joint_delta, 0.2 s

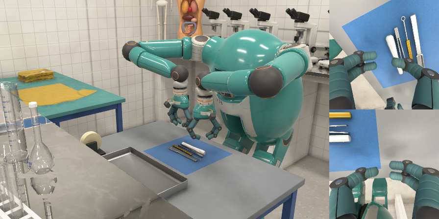R joints 97 61 -86 141 -101 79 12, 292 -136 52, -5 -2 -100, 0 -100 2, 19, tips 0 -19 129, 12 17 130, -12 17 130. L joints 103 43 -85 127 -100 80 82, 327 33 54, 0 0 -100, 90 -43 0, 26, tips 0 22 129, 12 -21 130, -12 -21 130. Torso joints 416. Base. Camera 1178 817 556, -61 -73 -31, -77 64 -1

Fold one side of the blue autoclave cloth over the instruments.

R501500501501501501501499t500500500i500499500m500500500 L509527481539498485342500t500500500i500500500m500500500 B500500500
